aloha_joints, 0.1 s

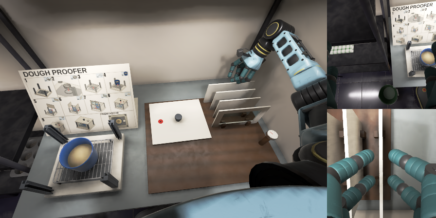R joints 48 58 -27 51 79 -96 -4, 501 -511 169, 9 35 -93, 97 -24 0, 16, tips 18 -16 131, 19 16 131, -19 16 131, -19 -16 131. L joints 39 104 26 91 -68 106 -98, 330 463 658, 72 -12 -68, -28 -95 -14, 112, tips 19 66 131, 19 -66 131, -19 -66 131, -19 66 131. Torso joints 866. Base. Head -20 54. Camera 121 -25 656, 55 -20 -81, -34 -94 0
[0.676, 1.820, 0.456, 1.582, -1.186, 1.854, -1.709, 1.00, 0.019, 0.066, 0.131, 0.019, -0.066, 0.131, -0.019, -0.066, 0.131, -0.019, 0.066, 0.131, 0.830, 1.007, -0.476, 0.885, 1.384, -1.684, -0.078, 0.14, 0.018, -0.016, 0.131, 0.019, 0.016, 0.131, -0.019, 0.016, 0.131, -0.019, -0.016, 0.131, 0.866, 0.000, 0.000, 0.000, -0.350, 0.948]

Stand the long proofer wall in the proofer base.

[0.675, 1.820, 0.456, 1.582, -1.186, 1.854, -1.709, 1.00, 0.019, 0.066, 0.131, 0.019, -0.066, 0.131, -0.019, -0.066, 0.131, -0.019, 0.066, 0.131, 0.808, 0.995, -0.481, 0.872, 1.376, -1.654, -0.090, 0.14, 0.018, -0.016, 0.131, 0.019, 0.016, 0.131, -0.019, 0.016, 0.131, -0.019, -0.016, 0.131, 0.866, 0.000, 0.000, 0.000, -0.349, 0.948]
